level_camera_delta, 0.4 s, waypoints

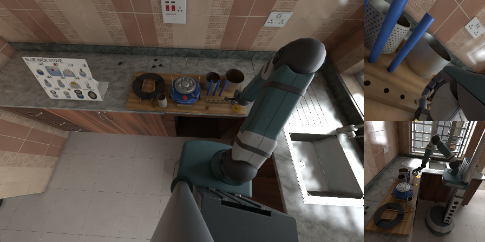R 378 767 492, 3 100 5, 39 -6 92, 0, tips 17 35 106, 19 54 108, 6 43 72. Base. Head 12 67. Camera 831, 0 92 39, 100 0 0

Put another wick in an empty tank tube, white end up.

R482453501500496500500t501502499i500498499m500500497 B500500500
